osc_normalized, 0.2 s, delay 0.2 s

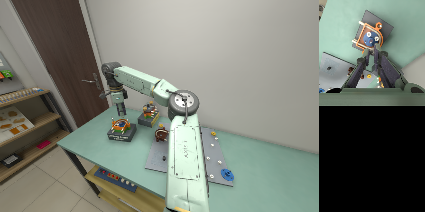R 623 420 957, -1 0 -100, 76 64 -1, 11. Base. Camera 239 34 1314, 79 32 -52, 37 -93 0

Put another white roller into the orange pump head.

[-0.001, 0.001, -0.007, 0.000, 0.000, 0.000, 0.86, 0.000, 0.000, 0.000]
